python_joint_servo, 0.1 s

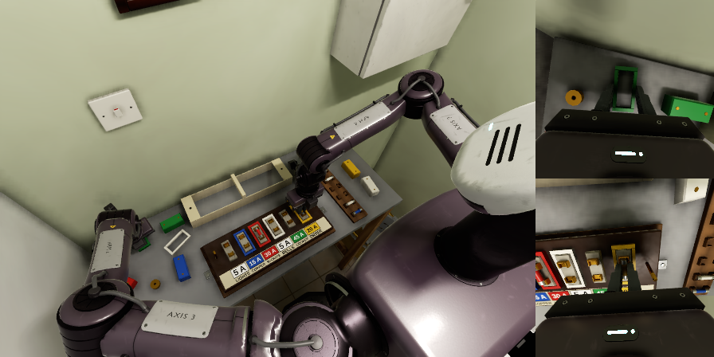R joints 95 19 -114 105 -67 -2 -6, 405 -39 909, 1 0 -100, 1 -100 0, 9. L joints 91 57 -125 70 -38 2 -62, 599 465 866, 35 6 -93, 15 -99 0, 39. Torso joints 789. Base. Camera 83 298 1734, 48 -30 -82, -51 -86 2
right.servo_j([1.650, 0.324, -1.985, 1.826, -1.169, -0.034, -0.096])
right.gripper.move(0.009)
left.servo_j([1.588, 0.986, -2.188, 1.226, -0.668, 0.030, -1.084])
left.gripper.move(0.039)
torso.move(0.789)
base.move(0.000, 0.000, 0.000)

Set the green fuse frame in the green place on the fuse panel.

right.servo_j([1.646, 0.315, -1.988, 1.818, -1.174, -0.032, -0.096])
right.gripper.move(0.020)
left.servo_j([1.616, 1.001, -2.184, 1.249, -0.697, 0.025, -1.086])
left.gripper.move(0.034)
